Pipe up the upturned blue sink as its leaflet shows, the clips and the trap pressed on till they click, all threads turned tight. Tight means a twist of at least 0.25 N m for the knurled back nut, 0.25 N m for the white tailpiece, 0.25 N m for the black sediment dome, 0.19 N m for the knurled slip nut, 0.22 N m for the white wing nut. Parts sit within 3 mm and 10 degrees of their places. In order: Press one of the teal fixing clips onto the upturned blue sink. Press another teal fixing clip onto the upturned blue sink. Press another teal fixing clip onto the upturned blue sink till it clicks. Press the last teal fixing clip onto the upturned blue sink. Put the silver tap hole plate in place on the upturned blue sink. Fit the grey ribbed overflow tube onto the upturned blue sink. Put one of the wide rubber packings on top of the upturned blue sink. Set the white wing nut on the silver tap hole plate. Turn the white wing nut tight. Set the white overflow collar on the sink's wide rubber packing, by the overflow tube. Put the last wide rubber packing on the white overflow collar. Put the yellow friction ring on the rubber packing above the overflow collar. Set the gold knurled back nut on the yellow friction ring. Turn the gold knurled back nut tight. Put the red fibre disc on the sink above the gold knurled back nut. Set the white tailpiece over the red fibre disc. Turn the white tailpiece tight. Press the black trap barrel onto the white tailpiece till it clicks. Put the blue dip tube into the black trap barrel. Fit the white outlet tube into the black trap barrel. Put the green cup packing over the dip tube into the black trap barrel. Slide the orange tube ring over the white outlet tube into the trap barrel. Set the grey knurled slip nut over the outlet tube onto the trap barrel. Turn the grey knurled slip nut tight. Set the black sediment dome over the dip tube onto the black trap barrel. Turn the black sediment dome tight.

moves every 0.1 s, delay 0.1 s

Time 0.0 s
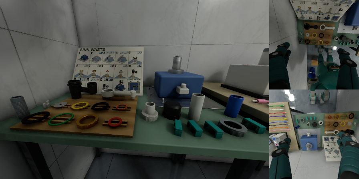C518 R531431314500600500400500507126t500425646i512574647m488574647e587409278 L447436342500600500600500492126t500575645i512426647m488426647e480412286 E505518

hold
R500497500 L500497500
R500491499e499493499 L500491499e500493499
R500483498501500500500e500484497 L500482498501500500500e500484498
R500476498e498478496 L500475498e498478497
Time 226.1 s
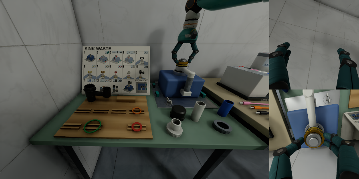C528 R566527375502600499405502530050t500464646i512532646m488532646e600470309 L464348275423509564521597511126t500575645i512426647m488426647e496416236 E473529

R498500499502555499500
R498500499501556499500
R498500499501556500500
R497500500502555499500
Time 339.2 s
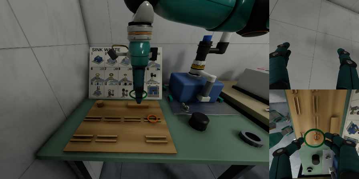C529 R505534315500600501502499600055t500464645i512536647m488535647e579484319 L462347279423509564521597511126t500575645i512426647m488426647e494415241 E473529

R537462525
R537462525
R538462525
R538462526
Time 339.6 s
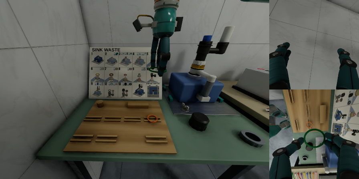C529 R521517327500600501502499600055t500464645i512536647m488535647e594471315 L462347279423509564521597511126t500575645i512426647m488426647e494415241 E473529

R538462526
R538462525499500500500
R538462526
R538464526
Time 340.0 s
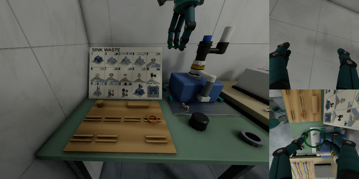C529 R538501338499600500501500600055t500464645i512536647m488535647e605460308 L462347279423509564521597511126t500575645i512426647m488426647e494415241 E473529

R540469527
R542475528
R545483530
R547489532
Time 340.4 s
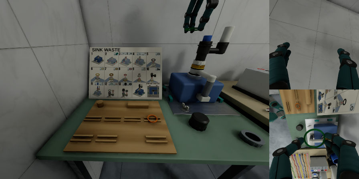C529 R556489351499600500502500600055t500464645i512536647m488535647e610454303 L462347279423509564521597511126t500575645i512426647m488426647e494415241 E473529

R547494532
R545497530
R538502525
R529506519
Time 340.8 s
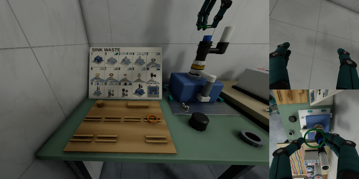C529 R577488365499600500502500600055t500464645i512536647m488535647e611454302 L462347279423509564521597511126t500575645i512426647m488426647e494415241 E473529

R517508512
R507508506
R502506502
hold
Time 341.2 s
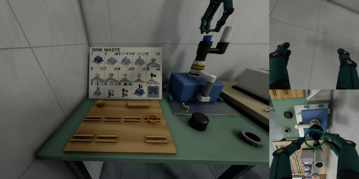C529 R580491367500600500501500600055t500464645i512536647m488535647e611455302 L462347279423509564521597511126t500575645i512426647m488426647e494415241 E473529

hold
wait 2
R500501500
R500503501500500501500
R500505501
